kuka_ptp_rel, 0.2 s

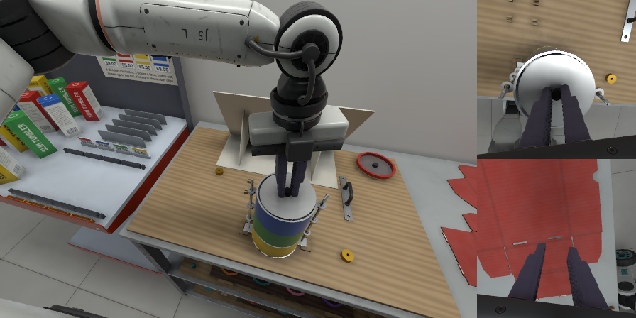R joints 114 80 -117 64 -85 89 -88, 397 -653 142, 0 0 -100, -94 34 0, 32. L joints 111 14 -97 99 -70 79 96, 395 -27 217, 2 -11 -99, 21 -97 11, 14. Torso joints 359. Base. Head 13 45. Camera 149 18 531, 69 15 -71, 22 -98 0

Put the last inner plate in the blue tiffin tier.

L: PTP_REL {A1 -0.35, A2 -0.29, A3 -0.49, A4 -0.07, A5 -0.34, A6 -0.09, A7 0.08}
L: GRIP(0.3)
